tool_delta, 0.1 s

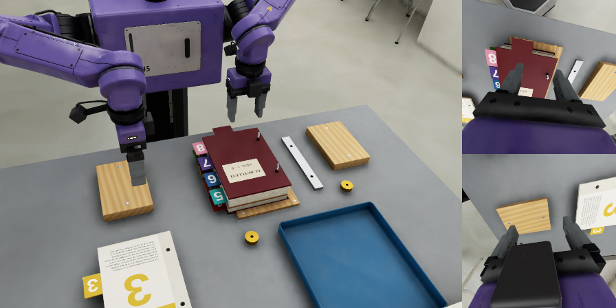R -168 590 599, 0 100 0, 32 0 -95, 94. L 70 599 800, 0 100 0, 94 0 33, 62. Base. Camera 726, 4 68 73, 100 -6 0

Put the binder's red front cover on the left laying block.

R500500500500500500500 L528459511500501500500 B500500500
